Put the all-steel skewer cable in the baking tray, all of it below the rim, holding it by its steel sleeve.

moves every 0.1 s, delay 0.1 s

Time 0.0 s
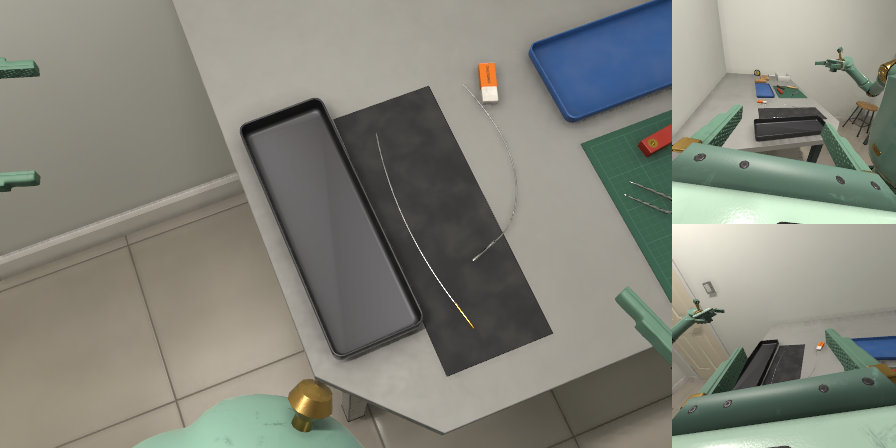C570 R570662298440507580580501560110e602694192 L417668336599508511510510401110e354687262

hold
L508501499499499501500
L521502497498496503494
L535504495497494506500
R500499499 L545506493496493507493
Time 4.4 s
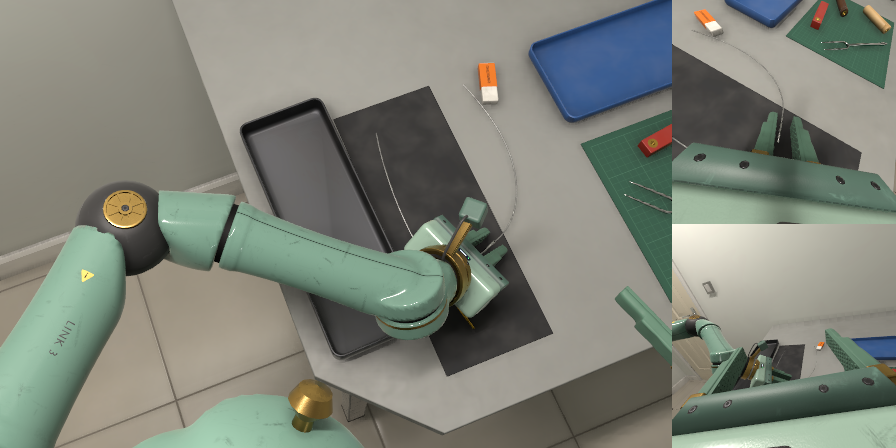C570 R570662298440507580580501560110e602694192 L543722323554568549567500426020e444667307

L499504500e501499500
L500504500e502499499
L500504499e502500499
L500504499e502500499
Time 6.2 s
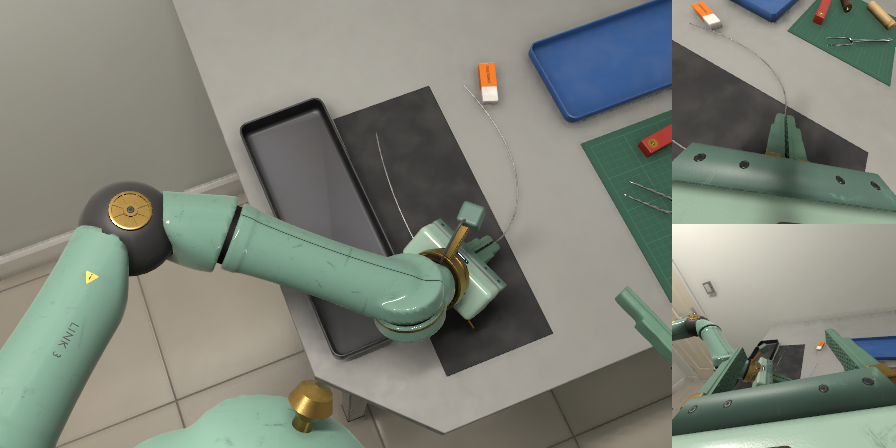C570 R570662298440507580580501560110e602694192 L543725323554568549567500426002e445667307

L500484500
L500472500501500500500
L499464500502500499500
L499457499502500498500
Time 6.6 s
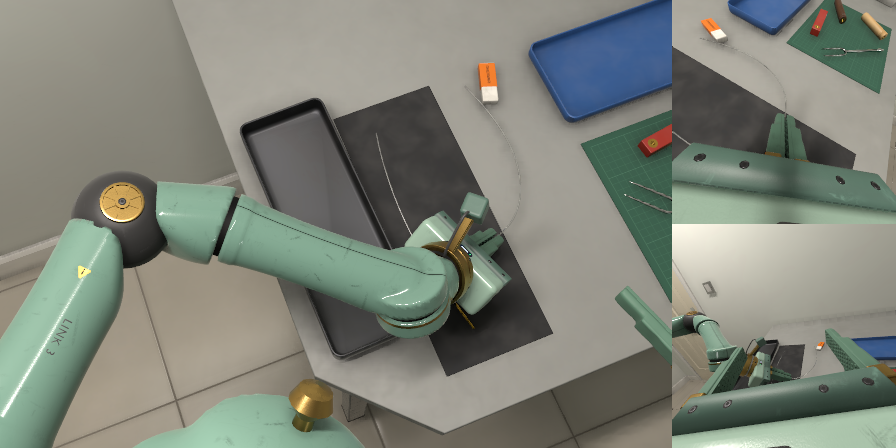C570 R570662298440507580580501560110e602694192 L543716323554567550568500427002e445663307

L498453498502499498500
L492452496502498498500e492467502
L484456493502497498500e488466501
L474466489501494499500e484464500
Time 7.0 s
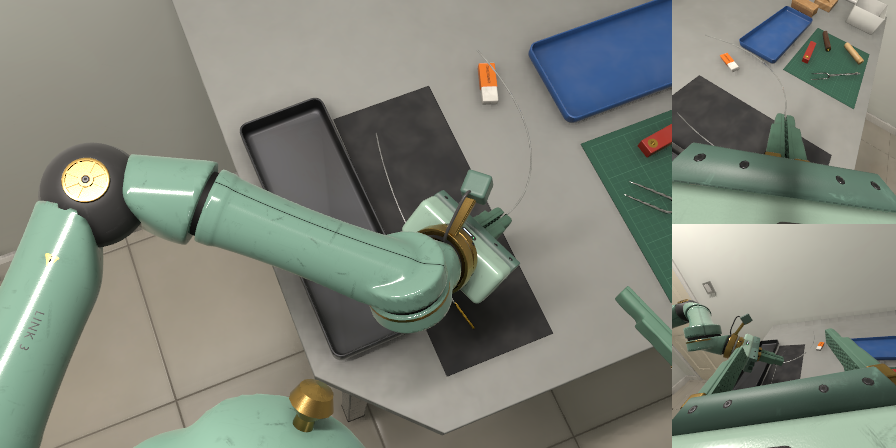C570 R570662298440507580580501560110e602694192 L540696322555564553569500428002e442650309

L464476485501492500500e482462498
L458488483500490501500e483468497
L454496482499489501500e484470495
L453501481498489502500e485471494
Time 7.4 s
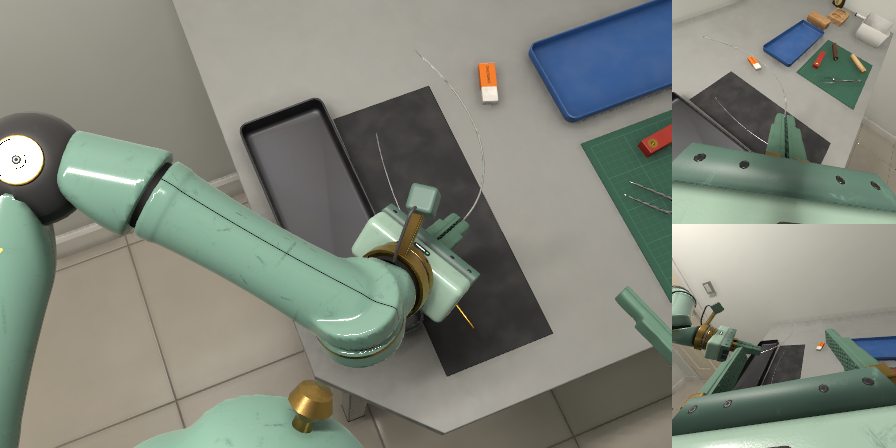C570 R570662298440507579580501560110e601693192 L525687315549563560578500437002e434636308

L454504482497490502500e486478494
L459507484497490502500
L466509486497492503500
L475509490498494503500
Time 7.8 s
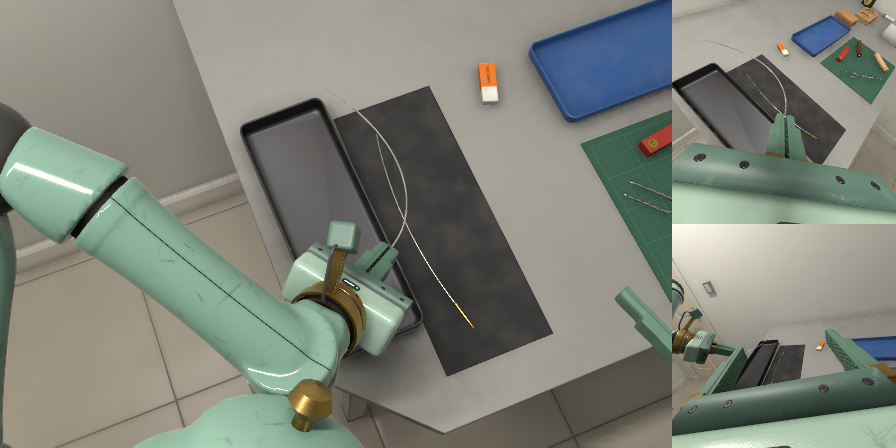C570 R570662298440507579580501560110e602694192 L506689308539566564586500449002e427626306

L483508493498495501500
L491505496
L496502499
L499501500500500501500
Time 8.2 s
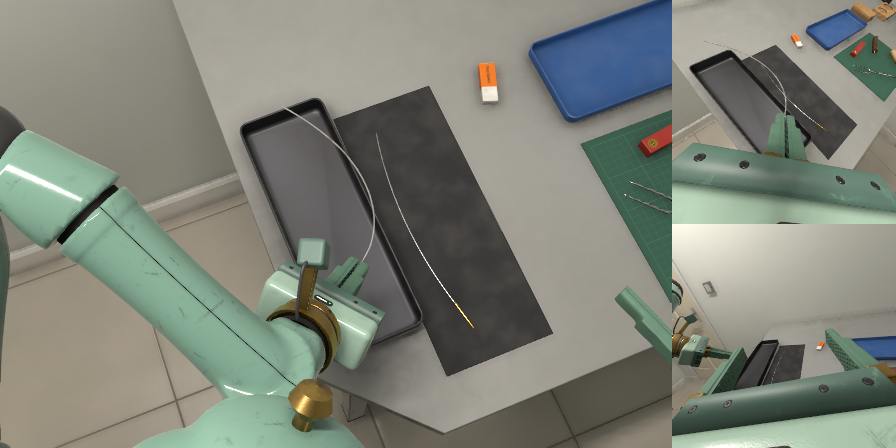C570 R570662298440507580580501560110e602694192 L500692305534568565589500453002e426626306

hold
hold
hold
hold
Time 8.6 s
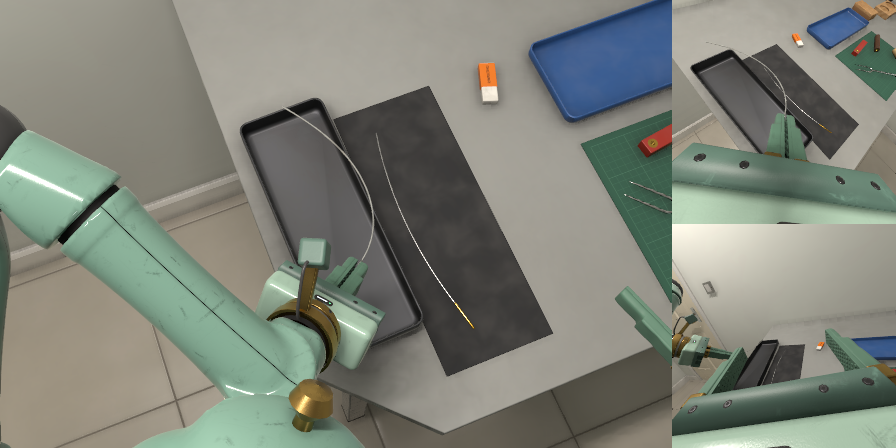C570 R570662298440507580580501560110e602694192 L500692305534568565589501453002e426626306

hold
hold
hold
hold
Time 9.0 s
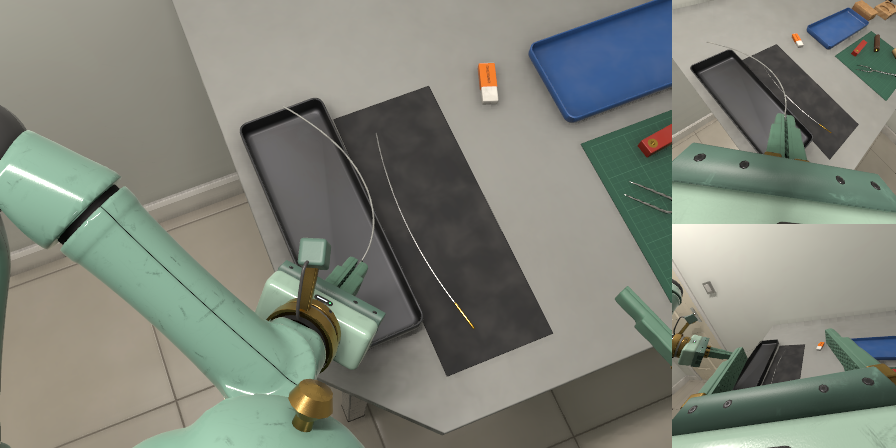C570 R570662298440507580580501560110e602694192 L500692305534568565588501453002e426626306

hold
hold
hold
hold
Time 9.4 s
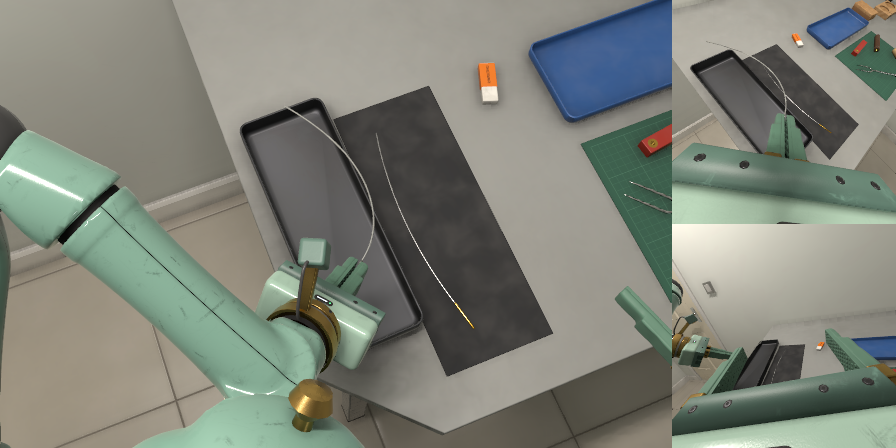C570 R570662298440507580580501560110e602694192 L500692305534568565588501453002e426626306

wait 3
L500502499500496500500e510493496
L500509499499493500500e520489492
L500526499498494501500e523496495
Re500501501 L499543499497497501500e523514502
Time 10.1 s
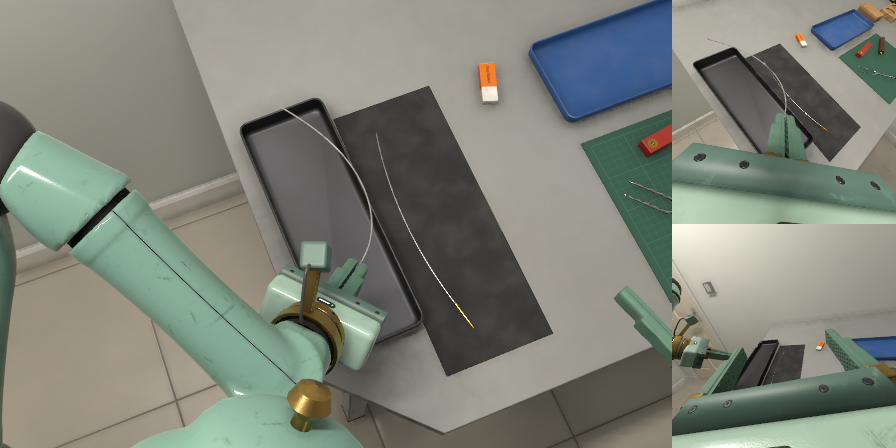C570 R570662298440507580580501560110e602693192 L500694305530568566591500458002e430623305

L499551500497499501500e519527507
L499550499497500501500e519528505
L499542498497501501500e520516499
L499532499e519506496
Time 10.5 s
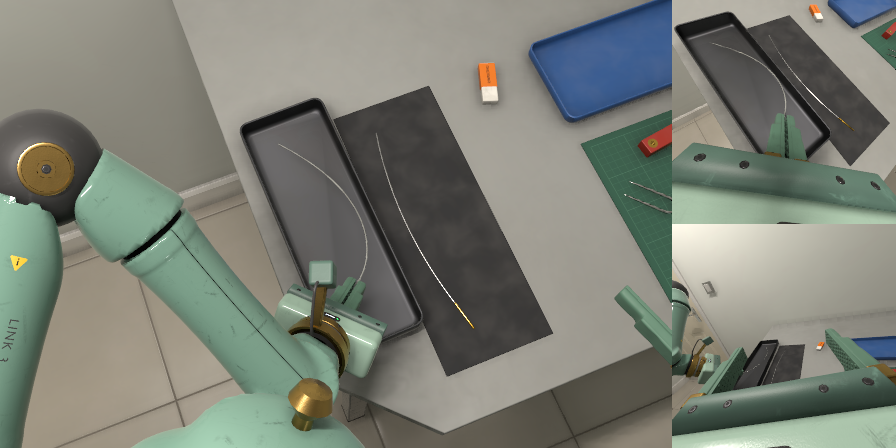C570 R570662298440507580580501560110e602694192 L500714305527571565592500461002e439632306

L499521499499500501500e514502497
L500513499e511502497
L500505500499500500500e504499498
hold
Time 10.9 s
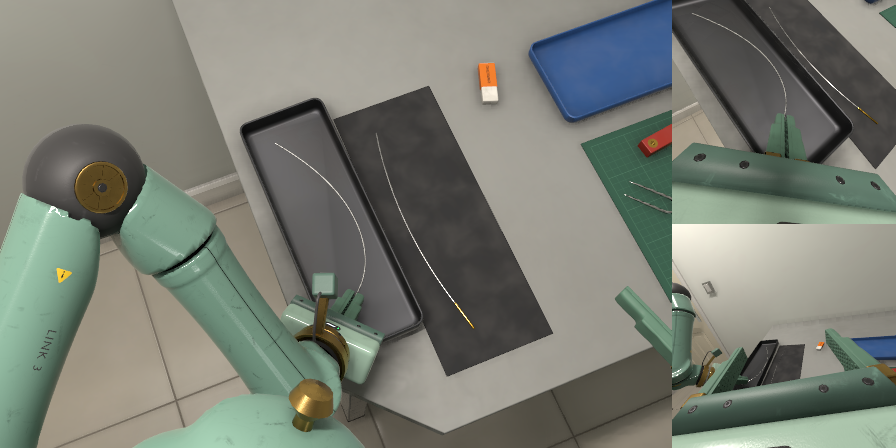C570 R570662298440507580580501560110e602694192 L500724305527573563592501460002e446634304

hold
hold
L500500500500500500500
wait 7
L500500500500500500514
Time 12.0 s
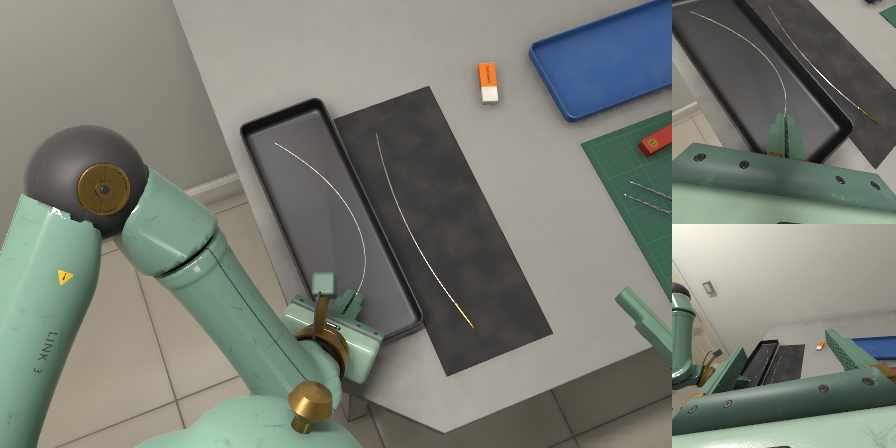C570 R570662298440507580580501560110e601693192 L500724305527573563592500460002e446633304

hold
hold
L500494500
L500484499500500501506
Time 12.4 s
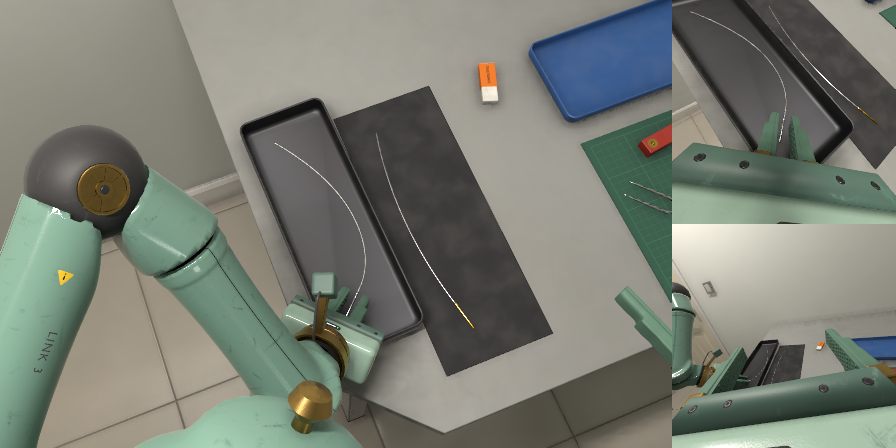C570 R570662298440507580580501560110e601693192 L500724305527573563592500460016e446633304

L499470499
L499458499500500500533e483469493
L499452498e479464491
L499451495500500500518e479466489
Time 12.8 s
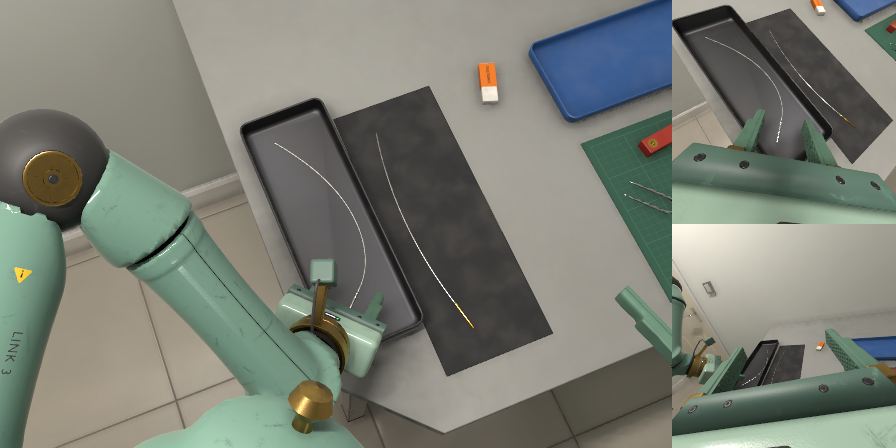C570 R570662298440507579580501560110e601693192 L500713305527573563592501460052e442624302

L498459495e482475490
L498471496e487482492
L499483497
hold
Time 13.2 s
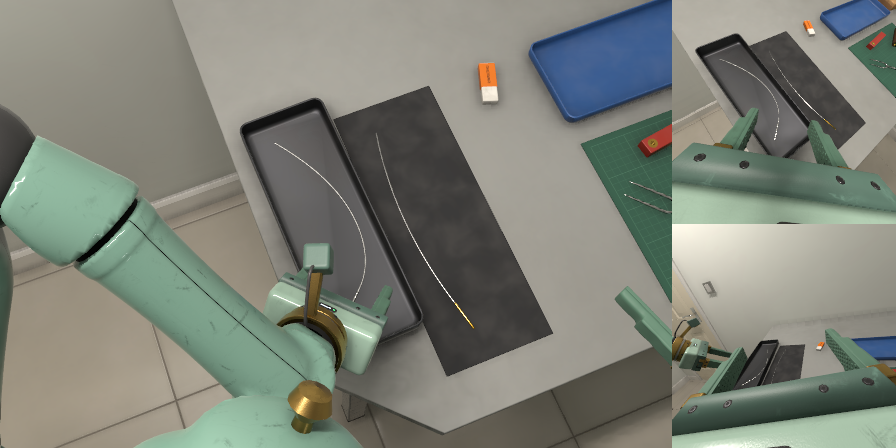C570 R570662298440507579580501560110e601693192 L499694303527573563592500460070e434613298

hold
hold
hold
L499499499
hold
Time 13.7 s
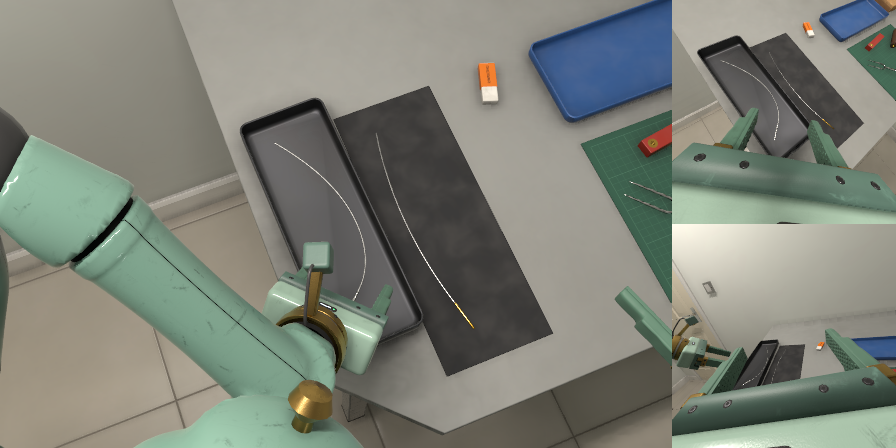C570 R570662298440507580580501560110e601693192 L499693303527573563592500460070e433612298

hold
L500500500
hold
hold
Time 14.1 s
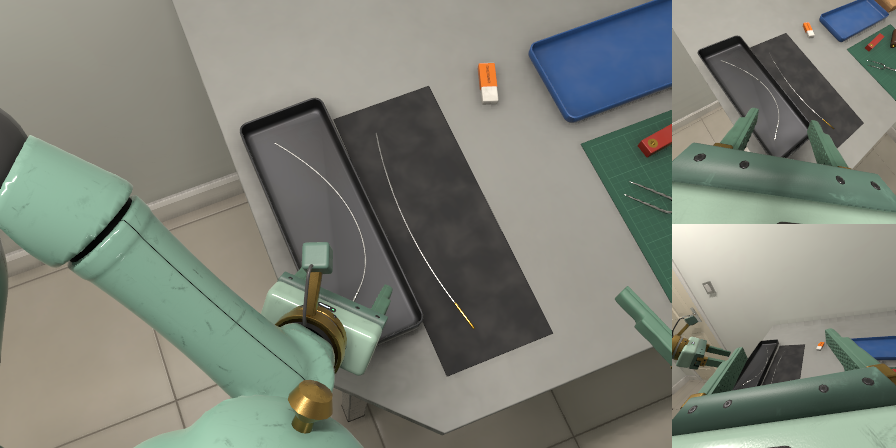C570 R570662298440507580580501560110e601693192 L499693303527573563592500460070e433612298

hold
hold
hold
hold
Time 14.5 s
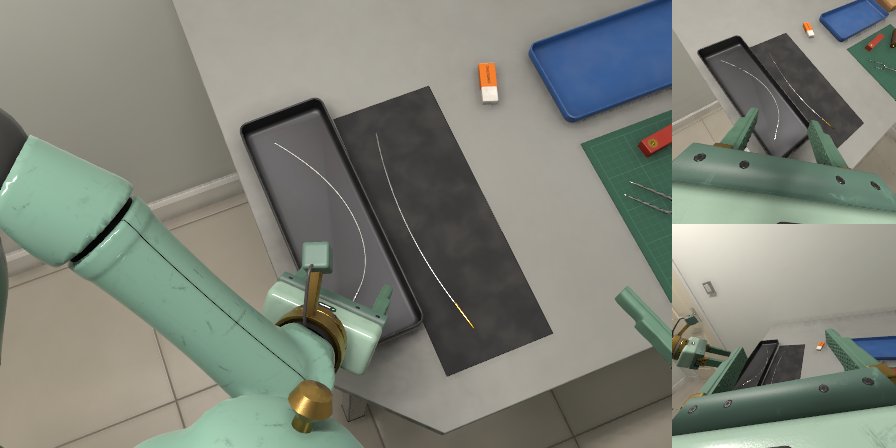C570 R570662298440507580580501560110e601693192 L499693303527573563592500460070e433612298

done
